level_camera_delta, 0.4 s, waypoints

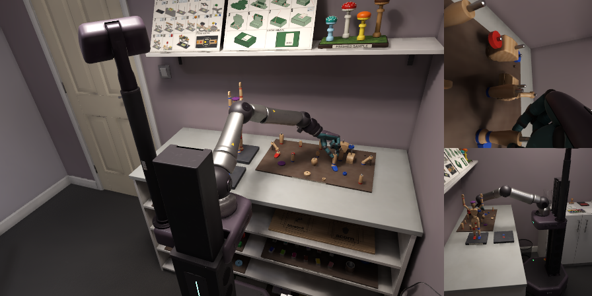R 466 780 1194, 20 82 -54, 94 -1 33, 4, tips 13 34 123, 16 62 125, 7 45 62, -10 43 56, -22 41 51. Base. Camera 859, -5 50 87, 99 10 0

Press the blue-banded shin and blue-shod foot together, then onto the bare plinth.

R489484498500500500496t502522492i504475490m500500500r500501499l500500500 B500500500
